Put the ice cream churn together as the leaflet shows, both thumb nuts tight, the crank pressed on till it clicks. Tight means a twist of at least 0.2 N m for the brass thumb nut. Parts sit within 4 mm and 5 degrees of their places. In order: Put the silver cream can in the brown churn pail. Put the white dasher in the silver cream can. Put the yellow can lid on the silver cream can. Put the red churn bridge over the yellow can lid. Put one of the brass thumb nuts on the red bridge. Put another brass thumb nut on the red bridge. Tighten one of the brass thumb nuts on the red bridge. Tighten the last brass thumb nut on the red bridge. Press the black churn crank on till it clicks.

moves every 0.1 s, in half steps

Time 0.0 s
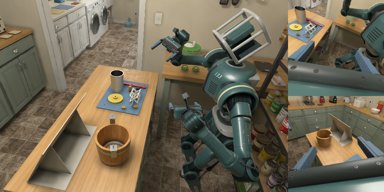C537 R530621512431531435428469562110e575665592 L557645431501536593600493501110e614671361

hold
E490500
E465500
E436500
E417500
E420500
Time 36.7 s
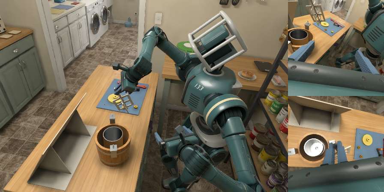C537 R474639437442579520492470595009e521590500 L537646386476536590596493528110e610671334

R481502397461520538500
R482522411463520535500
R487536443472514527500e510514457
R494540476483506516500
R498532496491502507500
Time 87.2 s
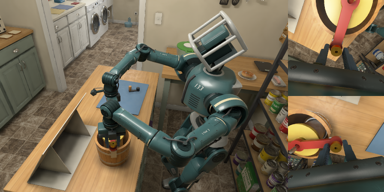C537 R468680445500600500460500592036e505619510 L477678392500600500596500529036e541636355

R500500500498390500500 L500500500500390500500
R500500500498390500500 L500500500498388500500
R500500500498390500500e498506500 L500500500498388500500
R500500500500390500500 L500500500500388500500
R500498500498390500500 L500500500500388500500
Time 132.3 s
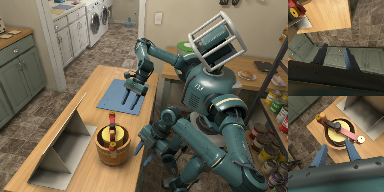C537 R490655433462580454423500564047e506618532 L507660362455587479574523437044e588635328

R520496518
R507500507
hold
hold
hold
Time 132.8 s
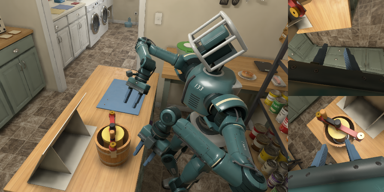C537 R491655435462581454423500564047e507617535 L507660362455587479574523437044e588635328

hold
hold
hold
hold
hold
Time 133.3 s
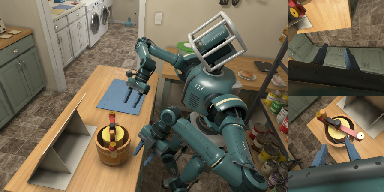C537 R491655435462581454423500564047e507617535 L507660362455587479574523437044e588635328

done
